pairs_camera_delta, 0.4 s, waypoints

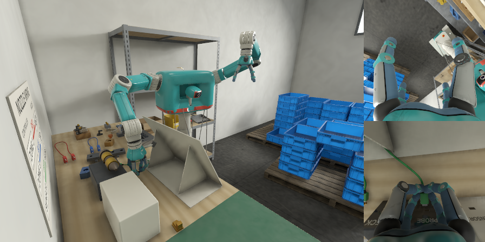R -194 228 799, 7 94 34, -19 35 -92, 12, tips 0 -8 118, 5 0 116, 0 18 122, -19 0 122. L 352 -238 991, 1 95 30, -88 15 -44, 126, tips 0 73 123, 73 0 123, 0 -73 123, -73 0 123. Base. Camera 510, -1 -95 -30

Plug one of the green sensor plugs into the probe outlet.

R: position x=-6 y=+4 z=-7 rotation rx=-1.2 ry=-0.5 rz=+1.3 grip=-12 thumb thumb_x=+0 thumb_y=+3 thumb_z=-2 index index_x=-4 index_y=+0 index_z=-3 middle middle_x=+0 middle_y=-19 middle_z=-10 ring ring_x=+20 ring_y=+0 ring_z=-10 | L: position x=+0 y=+0 z=+0 | base forward=+0 left=+0 turn_left=+0.0
